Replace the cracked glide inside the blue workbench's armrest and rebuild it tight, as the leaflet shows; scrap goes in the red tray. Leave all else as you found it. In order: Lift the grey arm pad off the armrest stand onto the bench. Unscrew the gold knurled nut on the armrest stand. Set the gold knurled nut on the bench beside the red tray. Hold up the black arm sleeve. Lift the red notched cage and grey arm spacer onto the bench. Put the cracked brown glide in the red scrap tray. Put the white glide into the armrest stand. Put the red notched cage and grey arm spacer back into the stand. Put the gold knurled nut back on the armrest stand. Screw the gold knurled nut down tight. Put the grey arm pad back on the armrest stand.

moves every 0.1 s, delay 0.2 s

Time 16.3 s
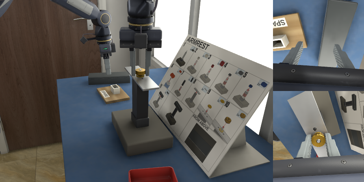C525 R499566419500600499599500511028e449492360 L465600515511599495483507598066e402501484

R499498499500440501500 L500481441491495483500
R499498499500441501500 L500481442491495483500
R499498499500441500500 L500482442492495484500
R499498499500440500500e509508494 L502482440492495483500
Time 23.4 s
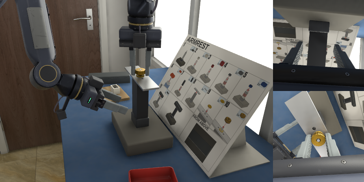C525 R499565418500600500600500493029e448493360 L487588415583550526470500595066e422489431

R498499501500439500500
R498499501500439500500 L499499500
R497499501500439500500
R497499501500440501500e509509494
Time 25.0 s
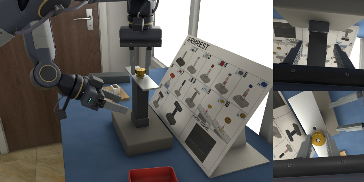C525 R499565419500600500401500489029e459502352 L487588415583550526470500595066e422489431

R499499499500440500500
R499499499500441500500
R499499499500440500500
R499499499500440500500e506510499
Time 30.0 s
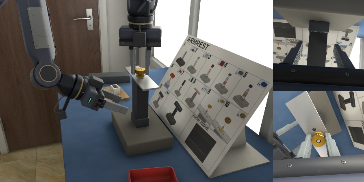C525 R499565419500600500600500491029e449493360 L487588415583550526470500595066e423489431

R498499499500441501500
R498499499500440501500e510509493
R499499499500441500500
R499499499500440501500
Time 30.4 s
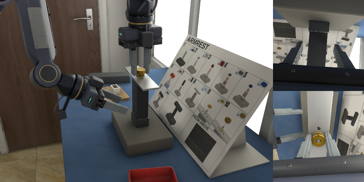C525 R499565419500600500586500550029e450493359 L487588415583550526470500595066e423489431

R499499500500441501500
R499499500500441500500
R499499500500441500500e508509495
R499499500500441500500
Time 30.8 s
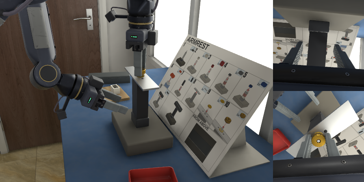C525 R499565419500600500520500598029e453496356 L487588415583550526470500595066e422489431

R499499500500441500500
R499500500500440500500
R499500500500440500500
R499500500500441500500e508509497
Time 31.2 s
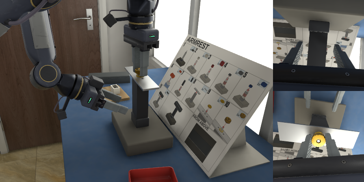C525 R499565419500600500440500580029e456499354 L487588415583550526470500595066e422489431

R499500501500441500500
R499500501500440500500
R498500501500441500500
R498500501500440500500e506510497
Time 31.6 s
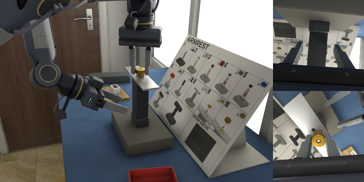C525 R499565419500600500400500510029e459501352 L487588415583550526470500595066e423489431

R498499501500440500500
R498499501500439500500
R498499501500439500500
R498499501500440500500
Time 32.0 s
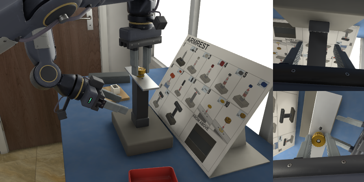C525 R499564419500600500426500433029e461504351 L487588415583550526470500595066e422489431

R498500500500441500500e506510498
R497500500500440500500
R497500500500441501500
R497500500500443501510
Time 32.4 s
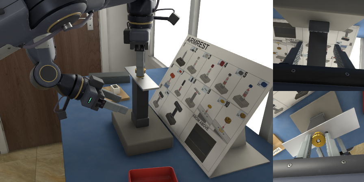C525 R499564419500600500500500400029e462507350 L487588415583550526470500595066e422489431

R497500500500463500509
R498500500500486500500
hold
hold
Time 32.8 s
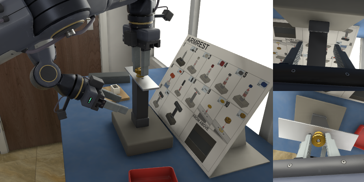C525 R499564419500600500559500419029e463509349 L487588415583550526470500595066e422489431

R498499499500500500500
R499499499500504500500
R499499500500523500500
R499499500500545500500e499499503
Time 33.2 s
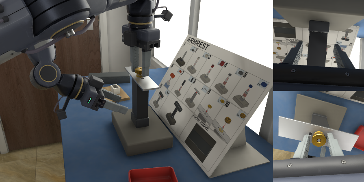C525 R499565419500600500560500420038e463509349 L487588415583550526470500595066e422489431

R499499500500557500500
R499499499500559500500
R499499500500559500500
R498499500500560500500
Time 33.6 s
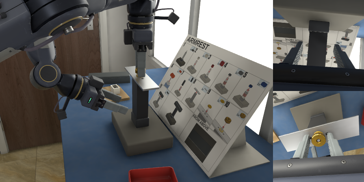C525 R499565419500600500503500400038e463508349 L487588415583550526470500595066e422489431

R499500500500559500500e497496504
R499499499499559500500
R499499500499559500500
R499499500500559499500
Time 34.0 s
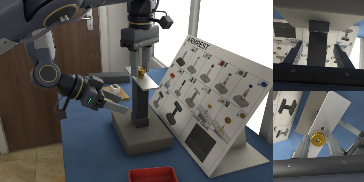C525 R499565419500600500427500432038e461505350 L487588415583550526470500595066e422489431

R499499500500559499500e497496502
R498499499500559500500
R499499499500560500500
R499499500500559500500
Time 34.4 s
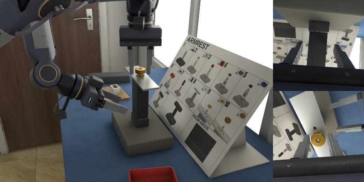C525 R499564419500600500400500508038e459502352 L487588415583550526470500595066e422489431

R499499500500559500500
R498500500500558500500
R499499500500559499500e496497504
R499499500500559499500
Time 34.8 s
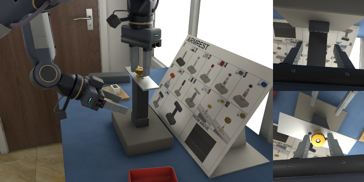C525 R499565419500600500439500579038e457499353 L487588415583550526470500595066e422489431

R499499499500559500500
R499499499500559500500
R499499500500560500500
R499499500500556499500
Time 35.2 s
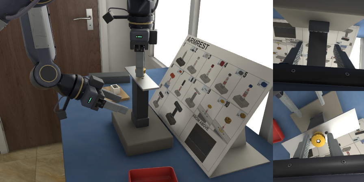C525 R499565419500600500518501598038e454497355 L487588415583550526470500595066e422489431

R499499500500537499500
hold
R499500499500502500500
R499500499501500500462
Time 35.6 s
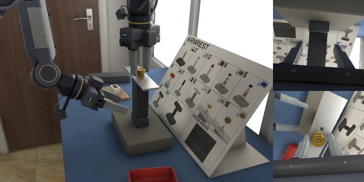C525 R499564419500600499573500568038e451495358 L487588415583550526470500595066e422489431

hold
hold
hold
hold
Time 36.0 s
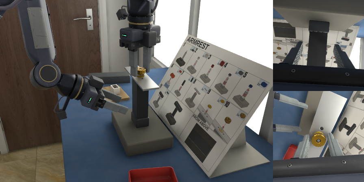C525 R499565419500600500573500568038e452495357 L487588415583550526470500595066e422489431

hold
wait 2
R498499500500477500500
R498499500500453500500e508508496
R498499500500441500500
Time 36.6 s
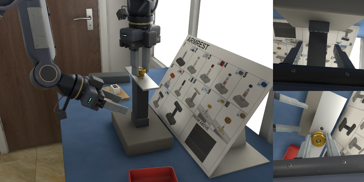C525 R499565419500600500573500568029e452495357 L487588415583550526470500595066e422489431

R498499500500442500500
R498499500500440500500
R498499500500441500500
R498499500500441500500e508509496
